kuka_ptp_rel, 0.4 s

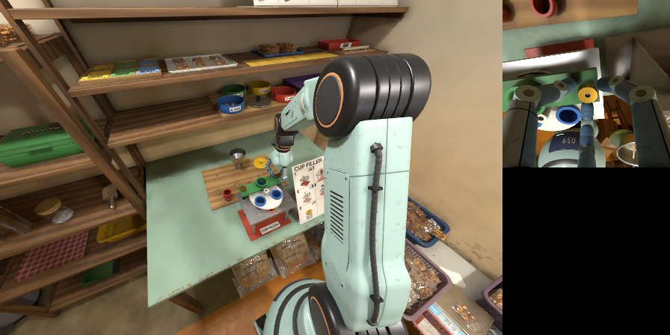R joints 18 23 104 2 49 109, 460 -143 1033, 0 0 -100, -61 -79 0, 31, tips 0 -24 147, 21 12 147, -18 12 146. Torso joints 320. Base. Head -24 44. Camera 43 176 1576, 65 -30 -70, -41 -91 0

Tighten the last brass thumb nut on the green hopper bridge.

PTP_REL {A1 0.05, A2 -0.03, A3 0.08, A4 0.21, A5 -0.13, A6 -47.70}
GRIP(31.5)
